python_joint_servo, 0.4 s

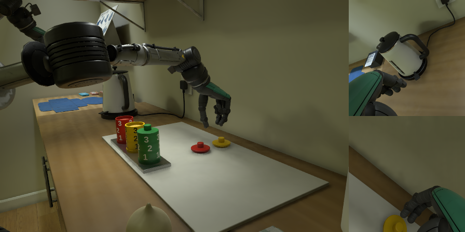R joints -39 111 41 77 85 -54 36, 583 -549 85, -1 -1 -100, 88 -47 -1, 36, tips 15 22 124, 24 72 125, 6 72 125, -10 40 66, -21 39 60. L joints 122 29 -74 107 81 -102 75, 453 20 272, 0 0 -100, -100 0 0, 96, tips 15 12 123, 21 -106 124, 4 -106 125, -13 -107 122, -28 -104 102. Torso joints 223. Base. Camera -148 -856 305, 83 51 -24, 51 -86 -4
right.servo_j([-0.678, 1.937, 0.713, 1.336, 1.475, -0.947, 0.625])
right.gripper.move(0.036)
right.move_thumb(0.015, 0.022, 0.124)
right.move_index(0.024, 0.072, 0.125)
right.move_middle(0.006, 0.072, 0.125)
right.move_ring(-0.010, 0.040, 0.066)
right.move_little(-0.021, 0.039, 0.060)
left.servo_j([2.121, 0.507, -1.285, 1.861, 1.408, -1.787, 1.305])
left.gripper.move(0.096)
left.move_thumb(0.015, 0.012, 0.123)
left.move_index(0.021, -0.106, 0.124)
left.move_middle(0.004, -0.106, 0.125)
left.move_ring(-0.013, -0.107, 0.122)
left.move_little(-0.028, -0.104, 0.102)
torso.move(0.223)
base.move(0.000, 0.000, 0.000)

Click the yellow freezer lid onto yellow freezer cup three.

right.servo_j([-0.789, 1.987, 0.716, 1.202, 1.558, -0.844, 0.549])
right.move_thumb(0.015, 0.021, 0.124)
right.move_middle(0.006, 0.072, 0.126)
right.move_ring(-0.010, 0.040, 0.067)
left.servo_j([2.121, 0.508, -1.285, 1.861, 1.409, -1.787, 1.305])
